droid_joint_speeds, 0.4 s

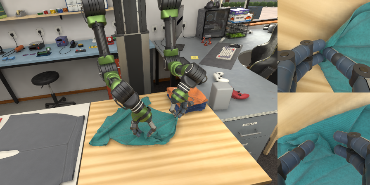R joints -11 20 85 33 -79 128, 615 -56 60, 2 3 -100, -44 -90 -3, 28, tips 0 -22 145, 12 22 146, -12 22 146. L joints 0 8 103 42 -94 115, 527 138 62, 2 -6 -100, 27 -96 6, 0, tips 0 7 147, 12 -6 147, -12 -6 147. Torso joints 621. Base. Camera 1134 -121 632, -83 9 -55, 15 99 -7

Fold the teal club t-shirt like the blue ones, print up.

[-0.02, 0.00, -0.10, 0.00, 0.10, -0.04, 0.79, 0.000, -0.011, 0.004, 0.000, 0.005, 0.003, 0.000, 0.008, 0.003, 0.00, 0.00, 0.00, 0.00, 0.00, 0.00, 1.00, 0.000, 0.000, 0.000, 0.000, 0.000, 0.000, 0.000, 0.000, 0.000, 0.000, 0.000, 0.000, 0.000]
